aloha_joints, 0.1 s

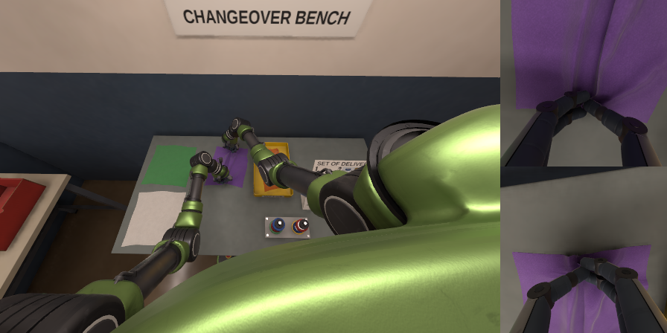R joints -3 32 47 39 -64 104, 671 -134 17, 0 -1 -100, -42 -91 1, 0, tips 0 0 139, 12 4 144, -12 7 145. L joints -22 14 74 39 -89 87, 490 -22 16, 1 1 -100, -41 -91 -1, 0, tips 0 9 141, 12 0 146, -12 -2 141. Torso joints 751. Base. Head -22 62. Camera 93 -24 888, 43 -17 -88, -37 -93 0
[-0.392, 0.252, 1.287, 0.686, -1.560, 1.523, 0.00, 0.000, 0.009, 0.141, 0.012, 0.000, 0.146, -0.012, -0.002, 0.141, -0.045, 0.560, 0.815, 0.677, -1.114, 1.820, 0.00, 0.000, 0.000, 0.139, 0.012, 0.004, 0.144, -0.012, 0.007, 0.145, 0.751, 0.000, 0.000, 0.000, -0.383, 1.083]

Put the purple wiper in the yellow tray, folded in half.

[-0.392, 0.252, 1.296, 0.685, -1.570, 1.531, 0.00, 0.000, -0.010, 0.131, 0.012, 0.022, 0.132, -0.012, 0.005, 0.138, -0.044, 0.555, 0.830, 0.674, -1.125, 1.828, 0.00, 0.000, 0.015, 0.130, 0.012, -0.011, 0.136, -0.012, -0.012, 0.135, 0.751, 0.000, 0.000, 0.000, -0.383, 1.083]
